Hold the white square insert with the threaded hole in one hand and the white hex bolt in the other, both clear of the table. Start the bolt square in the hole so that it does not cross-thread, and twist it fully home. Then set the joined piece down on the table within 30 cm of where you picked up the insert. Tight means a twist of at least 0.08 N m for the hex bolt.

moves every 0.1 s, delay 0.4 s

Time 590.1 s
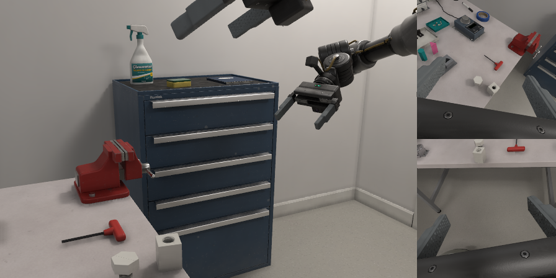C515 R554553494437553444432497573110e615523594 L498499377429550549557500582110e576496300

hold
R500501500 L500501500
R500505500e500505500 L500505500e500505500
R500511500e500511500 L500511500e500511500
R500516500e499516500 L500516500e500517500
R500520500e500521500 L500520500e500521500
R500525500e502525500 L500525500e501524500
R500527500e504528499 L500527500e502525500
R500525500e503525499 L500524500e501523500
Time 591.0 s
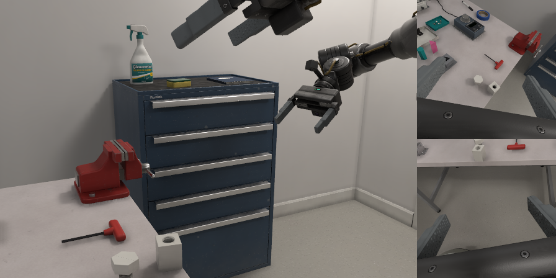C515 R554558494437553444432497573110e615528594 L498503377429550549557500582110e576500300

R500520500e501520500 L500519500e500520500
R500517500e499517500 L500517500e500518500
R500517500e499518500 L501518500e500518500
R500518500e499518500 L501518500e500518500
R501520500e500520500 L500520500e500520500
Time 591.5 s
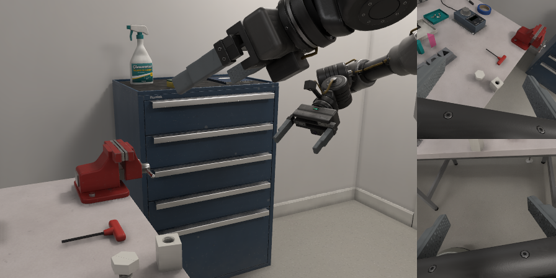C515 R554570494437553444432497573110e616541594 L498516377429550549557500582110e576512300

R501521500e501522500 L500522500e500521500
R500520500e500521500 L500520500e500520500
R500519500e499518500 L500518500e499519500
R500520500e500519500 L500519500e500519500
R500519501e500519500 L500519500e500519500
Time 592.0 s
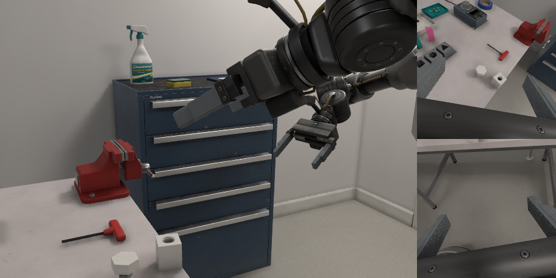C515 R554580494437553444432497573110e616549594 L498525377429550549557500582110e576520300

R500520501e500521500 L500521501e500520500
R500521500e500522500 L500522501e500522500
R500522500e500521500 L500521500e500522500
R500521500e500520500 L500520500e500521500
R500520500e500520500 L500520500e500521500
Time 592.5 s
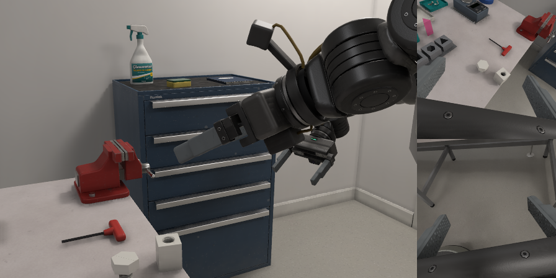C515 R554591494437553444432497573110e616562594 L498537377429550549557500582110e576533300

R500519500e499520500 L500519500e500520500
R500516500e497516501 L500515500e499518500
R501511500e496511501 L501511500e498514501
R500505500e497505501 L500505500
hold
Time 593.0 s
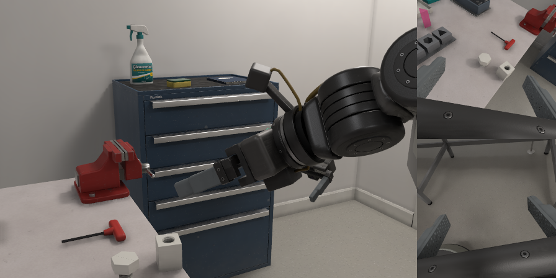C515 R554603494437553444432497573110e616573594 L498548377429550549557500582110e576544300

hold
hold
hold
R494498492500502500497 L496503504499498498497
R488496483500503499491 L491506509498497495491
R480494474500505499500 L486509513497496493500
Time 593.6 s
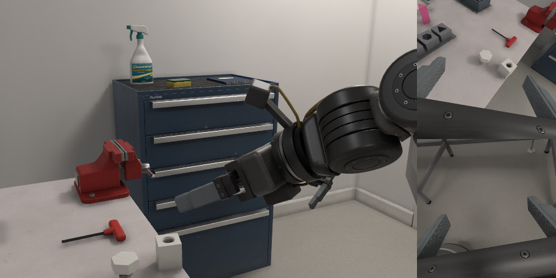C515 R554605494437553444432497573110e615576594 L498551377429550549557500582110e575548300

R476493469501506499493 L484511515497494491493
R473491463501507499500 L481512517497493490500
R470490460500508499493 L479513519496492489492
R469491459500508498500 L478516520496492488500
R468491459501508498493e447456437 L478516521495492487493
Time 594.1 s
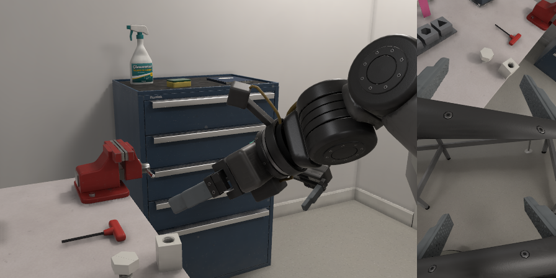C515 R547603485434554447436498577094e603575588 L494554382430557544552498585095e570540302

R468491460501508499500e458460438 L479517520495492488500e464470538
R468490460501508499494 L479518520496491488495e466473541
R468491461500508498500 L479520519496491488500
R467491460500508498500 L480520519495492488500e473476544
R466492461500508499500 L482521517496492488500e476480545
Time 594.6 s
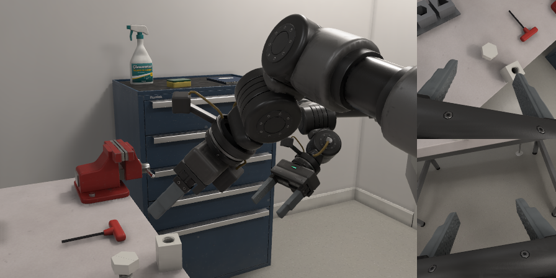C515 R529598462429556458449499586080e566553553 L481563393441576528537495593079e549516320

R466492462500508499500 L483520515496492489500
R467493464500507499500 L485521512496493490500
R468495467500507499500 L487521510497494491500
R471497473500506499500 L490520507497495492500
R474498477500505499500 L492518505497495493500
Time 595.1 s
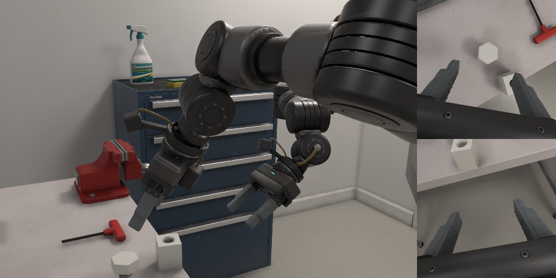C515 R513594443425558468460500592074e557546529 L471573402455588514522496597074e537506339

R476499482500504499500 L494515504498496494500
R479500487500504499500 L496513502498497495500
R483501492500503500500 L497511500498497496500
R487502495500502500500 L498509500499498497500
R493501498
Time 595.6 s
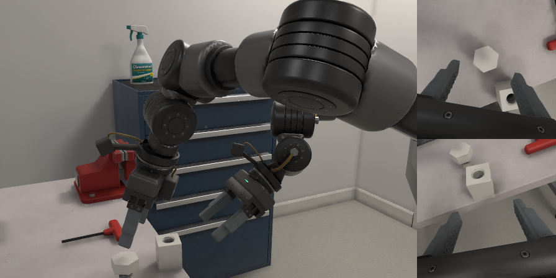C515 R496592426423560478472500596074e556543504 L465584406470595505511499599074e526506359

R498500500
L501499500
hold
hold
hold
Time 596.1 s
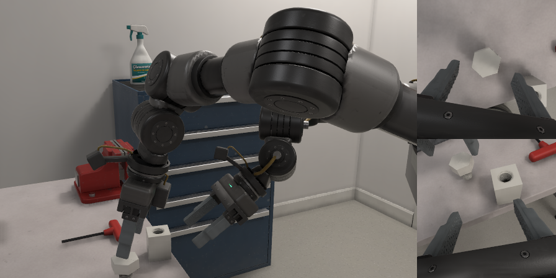C515 R490592423423561481475500597074e557543498 L464588406474597502508500600074e524508363

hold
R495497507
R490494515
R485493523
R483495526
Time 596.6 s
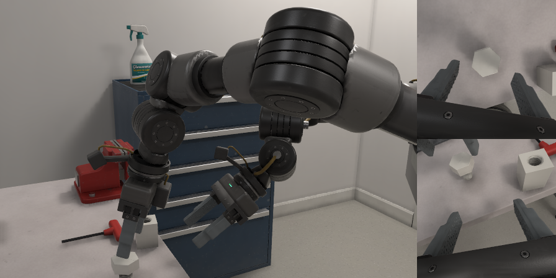C515 R490592423423560480475500597074e557543498 L464588406474596502508500600074e524508362

R483498526
R484500525 L500500500
R486502521
R488504518
R491505514
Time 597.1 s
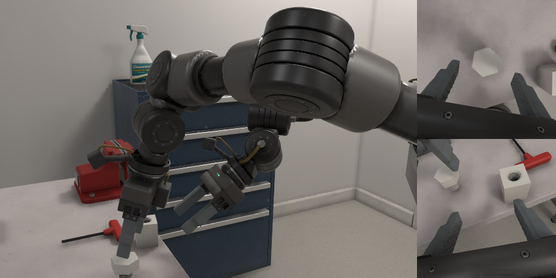C515 R483590433423560480475500597074e556541505 L464588406474596502508500600074e524508362

R494503510
R497502505
hold
R500500500
hold
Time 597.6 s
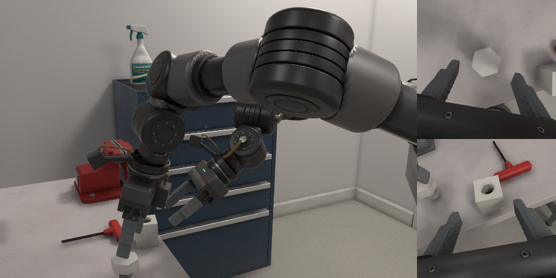C515 R477592443423560480475500597074e556542514 L464588406474596502508500600074e524508362

R499501500500500501497 L500501500500499500496
R495507499499500503497 L499506500
R490515497498500506500 L497513500500500500492
R485519496497500508500 L495517500
R483520495498500509500 L495517500
R484516496498500508500 L496514500
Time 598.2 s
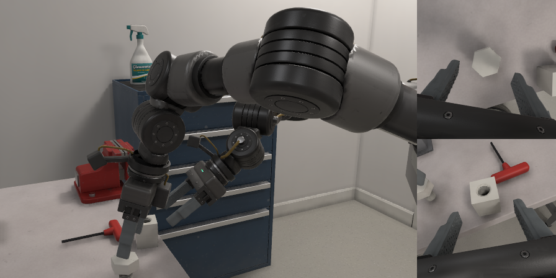C515 R475593444422559480475500597074e556544515 L464589406474596502507500600070e524508363

R486512496498500505500 L498512500
R489508497499500503500 L498509500
R493505498 L499506500
R496502499 L499503500e498505500
R499501500 Le498504500
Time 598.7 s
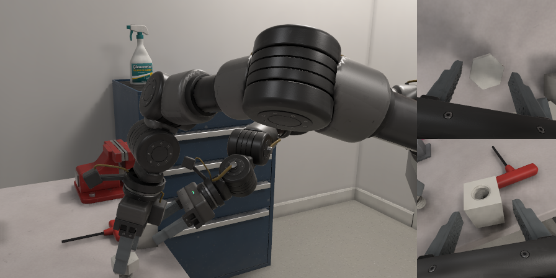C515 R467602441415548478475500597071e556552512 L462597406474597502508500600066e522513364

hold
R500499500500500500465 L501499500500500500475
R500499500
hold
hold
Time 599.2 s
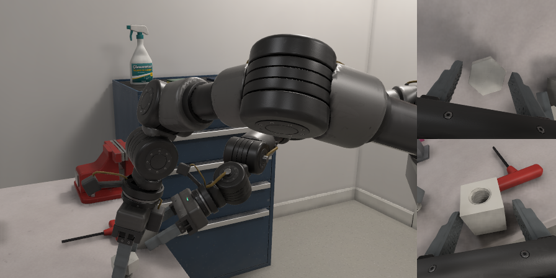C515 R465604441414547478475500597071e556554510 L461599406474597502508500600066e521514364

hold
hold
L500500500500500500496
hold
R500500501500500500490
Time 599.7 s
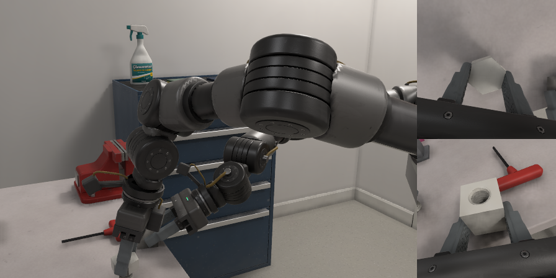C515 R465604441414547478475500597043e556554510 L461599406474597502508500600044e521514364

hold
R500500500
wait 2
R500492498500499500500 L500491501
R501484496501497501500 L500481501501499502500
R502480493503494503500 L501471502503498504500
R503482488505490504500 L503465503504497505500
R503484482506487505500 L505461505505497506500
R503487479506485506500 L507460506505497507500e513485484
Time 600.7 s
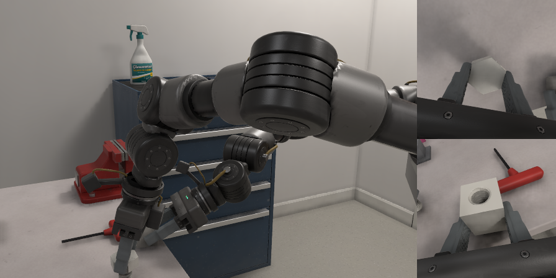C515 R465602440415547477474500597043e556553510 L461597406474596502507500600043e522514364

R503490478506486506500 L511463508505497506500e511488486
R504492478506487505500 L514468511505497505500
R504494480505488505500 L516477512504497505500
R503497483504489504500 L517485514503498505500
R502498486503491503500 L516495513503498504500
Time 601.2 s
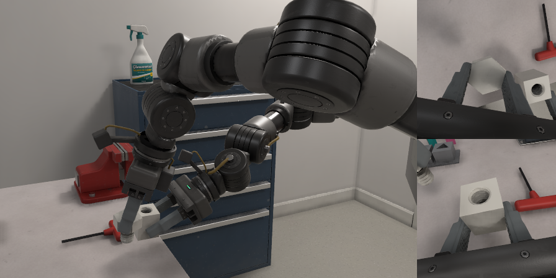C515 R466593431417542462453486587043e556545509 L464575409462592509502491600043e529504356

R502498488503493503500 L513502512503498503500
R502499490502494503500 L507506508
R502499493502496502500 L503507505501500501500
R501500497 L501505503501500501500
hold
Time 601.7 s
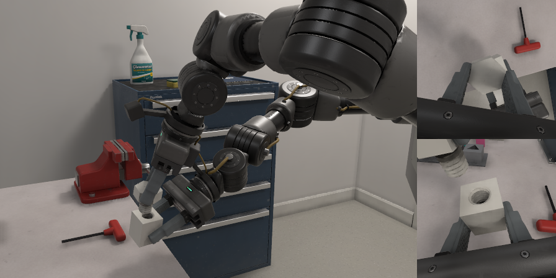C515 R467591422422540452440476577043e556544506 L472569415454588513499485599043e532500353

hold
R500499500
L500500500
L499502500
L499504500
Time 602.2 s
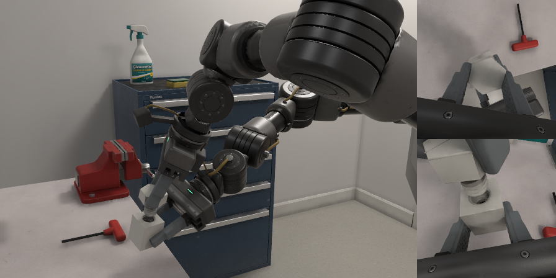C515 R468591420424539449437473573043e556544505 L473571417453587514498483599043e531501353

L499505501
L499504501
L499504501
L499504501
hold
L501499500
